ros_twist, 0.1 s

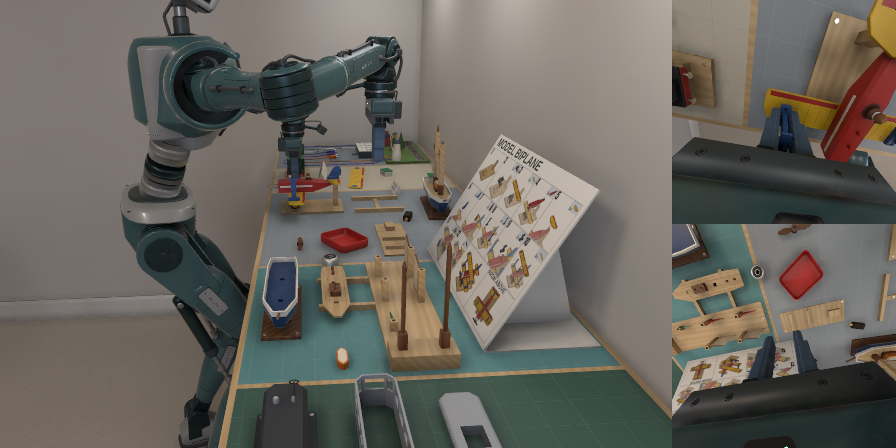R 373 -355 231, -3 1 -100, 30 95 0, 26. L 320 114 73, 0 1 -100, -30 -95 0, 13. Base. Camera -113 -1417 500, 32 88 -34, 94 -35 -2

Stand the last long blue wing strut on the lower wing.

right_twist: {linear: {x: 0.000, y: 0.000, z: 0.000}, angular: {x: 0.00, y: 0.00, z: 0.00}}
right_gripper: {position: 0.026}
left_twist: {linear: {x: 0.001, y: 0.000, z: -0.018}, angular: {x: 0.00, y: 0.00, z: 0.00}}
left_gripper: {position: 0.008}
cmd_vel: {linear: {x: 0.000, y: 0.000}, angular: {z: 0.00}}
